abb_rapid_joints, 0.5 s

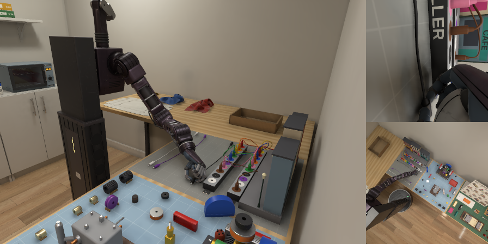R joints 22 23 115 92 -23 -47 -66, -47 -655 2, -65 -19 -73, 27 -96 0, 1, tips 15 29 90, 16 50 91, 6 36 57, -8 34 51, -17 34 46. Torso joints 663. Base. Camera -612 -1045 490, 74 58 -35, 63 -78 3
MoveAbsJ [22.4,22.6,114.9,92.4,-22.8,-47.4,-66.0], vmax, fine, tool0;
g_MoveTo 1.2;
Set_thumb [14.8,29.4,89.5];
Set_index [16.1,50.0,90.7];
Set_middle [5.7,36.4,57.2];
Set_ring [-8.1,34.3,51.2];
Set_little [-17.3,33.9,46.2];
Set_torso [663.1];
Set_base [0.0,0.0,0.0];

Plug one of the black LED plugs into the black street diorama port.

MoveAbsJ [23.1,23.0,113.8,95.2,-23.3,-50.6,-66.6], vmax, fine, tool0;
g_MoveTo 0.0;
Set_thumb [15.1,33.7,87.7];
Set_index [16.5,44.6,89.1];
Set_middle [5.7,36.4,53.8];
Set_ring [-8.0,35.3,47.7];
Set_little [-17.6,33.8,43.2];
